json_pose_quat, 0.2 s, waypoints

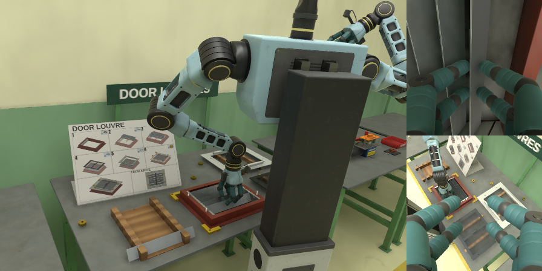R 326 -309 616, 20 73 -65, 96 -27 -1, 30, tips 19 -23 131, 19 23 131, -19 23 131, -19 -23 131. L 214 79 33, -5 0 -100, -93 -35 4, 9, tips 18 12 131, 19 -13 132, -19 -12 132, -19 11 131. Base. Camera -759 504 685, 90 -27 -35, -26 -96 9
{"right": {"position": [0.326, -0.309, 0.616], "rotation": [0.253, -0.725, -0.548, -0.330], "gripper": 0.030, "thumb": [0.019, -0.023, 0.131], "index": [0.019, 0.023, 0.131], "middle": [-0.019, 0.023, 0.131], "ring": [-0.019, -0.023, 0.131]}, "left": {"position": [0.214, 0.079, 0.033], "rotation": [0.014, 0.822, -0.569, -0.019], "gripper": 0.009, "thumb": [0.018, 0.012, 0.131], "index": [0.019, -0.013, 0.132], "middle": [-0.019, -0.012, 0.132], "ring": [-0.019, 0.011, 0.131]}, "base": [0.000, 0.000, 0.000]}

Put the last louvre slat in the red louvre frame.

{"right": {"position": [0.325, -0.309, 0.616], "thumb": [0.019, -0.023, 0.132]}, "left": {"rotation": [0.013, 0.822, -0.569, -0.019], "gripper": 0.010, "index": [0.019, -0.012, 0.131], "middle": [-0.019, -0.013, 0.131], "ring": [-0.019, 0.012, 0.131]}}
